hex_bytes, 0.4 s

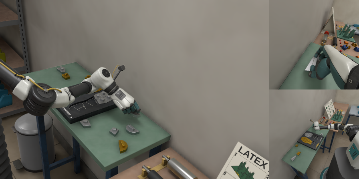R 47 772 1134, 40 88 26, 65 -7 -76, 18, tips 17 23 107, 18 68 108, 6 45 63, -10 41 56, -22 41 51. Base. Camera 829, 3 50 86, 100 -7 0

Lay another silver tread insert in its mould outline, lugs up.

6C63736777D17FF86CF7F8008008008008008008008008008058158037FB80D802800800800
